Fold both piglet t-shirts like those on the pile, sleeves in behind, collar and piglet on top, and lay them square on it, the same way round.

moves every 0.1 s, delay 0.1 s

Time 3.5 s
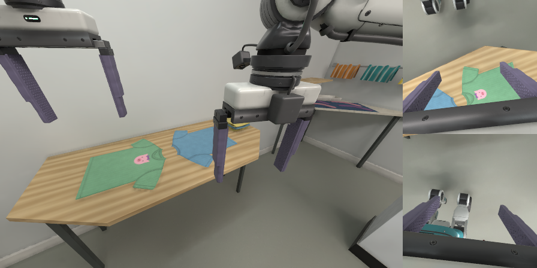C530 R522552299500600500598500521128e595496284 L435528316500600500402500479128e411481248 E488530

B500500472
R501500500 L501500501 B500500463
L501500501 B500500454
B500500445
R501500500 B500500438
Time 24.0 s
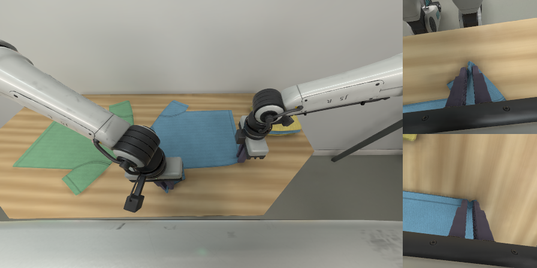C554 R534618306500600500503500400012e598515290 L469618281501600501400501497013e409507294 E500554

R500502503
R500502503
L499502500499500500500
hold
hold
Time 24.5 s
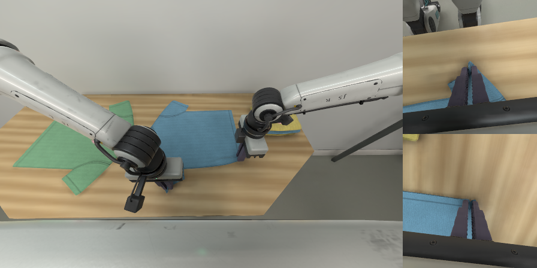C554 R534618307500600500503500400008e597515290 L469618281500600500400500497008e409506294 E500554

R500502501500500500495 L499502500500500500495
hold
hold
hold
hold
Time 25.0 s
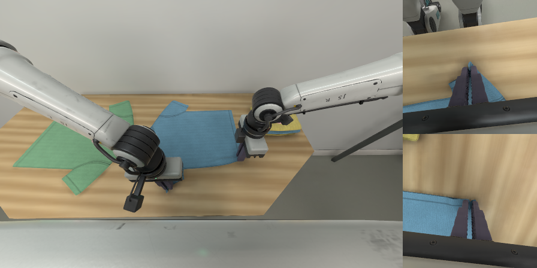C554 R534618307500600500503500400008e597515290 L469618281501600500400501497004e409507294 E500554

hold
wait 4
R500500500498500500500 L500493502498499501500
R500497501497500500500 L499485505497499501500
R500496502497500500500 L500481508497500500500
R500495503497500500500 L500480510497501500500
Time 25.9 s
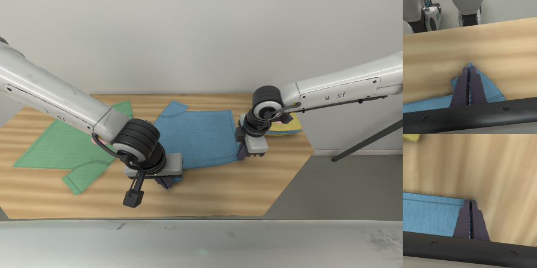C554 R534618307500600498503498400003e597515290 L468615282500600498400500496004e407505292 E500554

R500494503496500500500 L499481512497500500500
R500494503496500500500 L500482513497500500500
R500495504497500500500 L500483515497500500500
R500495504497500500500 L499484516497500500500
R500496505496500500500 L499486518498500500500
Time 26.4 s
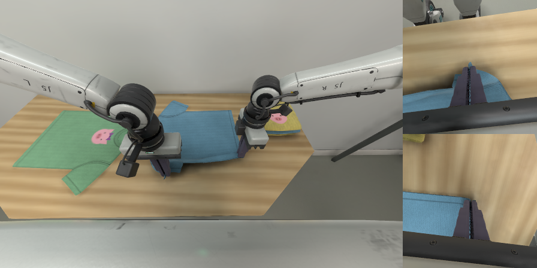C554 R534615309500600491503491400003e597515290 L468605288500600492400500497004e402502288 E500554

R500496505496500500500 L499487519498500500500e499497498
R499496505497500500500 L499488520497500500500e501497499
R500496505497500500500 L499489520497500500500e501501501
R500497505496500500500 L500491521498500500500e502504503
R500498505496500500500 L499493522498500500500e504504504
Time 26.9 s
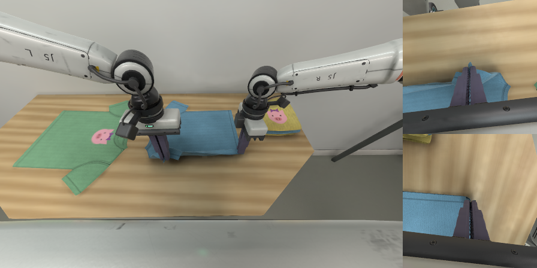C554 R534612312500599485503485401003e595515292 L468598298501599487400500497004e401501287 E500554

R500498506497500499500 L499495523497500500500e505504505
R500498506497500500500 L499497523497500500500
R500499506497500500500 L499499523498500500500
R500500506496500500500 L500500523498500500500
R500500506496500500500 L499502522498500500500
